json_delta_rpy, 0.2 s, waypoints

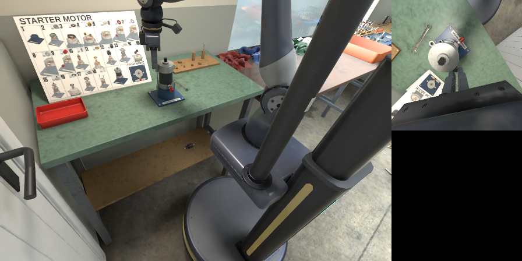R 448 258 1005, -1 0 -100, -93 38 1, 9. Base. Camera -227 519 1353, 59 -43 -69, -51 -85 9

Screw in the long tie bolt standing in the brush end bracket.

{"arm": {"position": {"x": -3.1, "y": 0.0, "z": -0.7}, "rotation": {"roll": 0.0, "pitch": -0.3, "yaw": 28.5}, "grip": 0.22}}
